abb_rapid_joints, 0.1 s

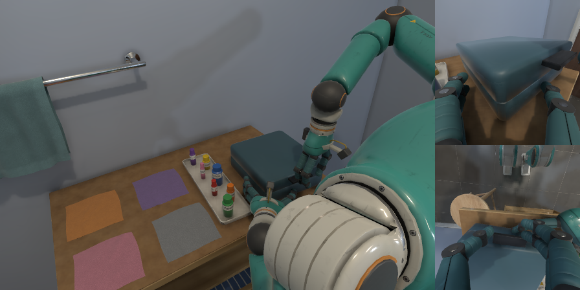R joints 121 59 -97 139 88 -69 10, 326 -102 96, 3 1 -100, -7 100 1, 46, tips 0 -32 146, 12 31 146, -12 31 146. L joints 10 12 -26 125 -149 34 -122, 409 -31 34, 66 -72 -22, -75 -65 -9, 124, tips 0 67 148, 12 -74 147, -12 -74 147. Torso joints 409. Camera -40 427 593, 71 -45 -54, -56 -83 -5
T_ROB_R: MoveAbsJ [121.2,59.5,-96.8,138.8,88.0,-69.0,10.2], vmax, fine, tool0;
T_ROB_R: g_MoveTo 45.7;
T_ROB_R: Set_thumb [0.0,-32.0,145.5];
T_ROB_R: Set_index [11.5,30.7,146.4];
T_ROB_R: Set_middle [-11.5,30.9,146.4];
T_ROB_L: MoveAbsJ [10.3,11.9,-26.5,125.3,-149.3,34.3,-121.6], vmax, fine, tool0;
T_ROB_L: g_MoveTo 124.3;
T_ROB_L: Set_thumb [0.0,67.2,148.4];
T_ROB_L: Set_index [11.5,-74.0,146.6];
T_ROB_L: Set_middle [-11.5,-74.3,146.5];
Set_torso [408.6];

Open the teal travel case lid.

T_ROB_R: MoveAbsJ [121.2,59.5,-96.8,138.8,88.0,-69.0,10.1], vmax, fine, tool0;
T_ROB_R: g_MoveTo 48.2;
T_ROB_R: Set_thumb [0.0,-33.4,145.8];
T_ROB_R: Set_index [11.5,32.0,146.5];
T_ROB_R: Set_middle [-11.5,32.3,146.5];
T_ROB_L: MoveAbsJ [10.6,11.3,-26.2,125.0,-149.9,34.5,-121.5], vmax, fine, tool0;
T_ROB_L: g_MoveTo 123.6;
T_ROB_L: Set_thumb [0.0,67.2,147.9];
T_ROB_L: Set_index [11.5,-74.3,146.6];
T_ROB_L: Set_middle [-11.5,-74.2,146.6];
